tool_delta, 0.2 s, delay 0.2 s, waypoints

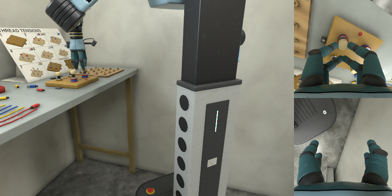R 356 548 1037, -8 98 20, 1 -20 98, 112, tips 19 -66 131, 19 66 131, -19 66 131, -19 -66 131. L -332 160 979, 0 100 0, 10 0 -100, 17, tips 19 17 130, 19 -17 130, -19 -5 126, -19 5 126. Base. Camera 1076, 0 31 95, 100 1 0

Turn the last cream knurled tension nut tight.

R500500500501501500500t500500500i500500500m500500500r500500500 L501494500500500535486t500474487i500539475m500526482r500475482 B500500500
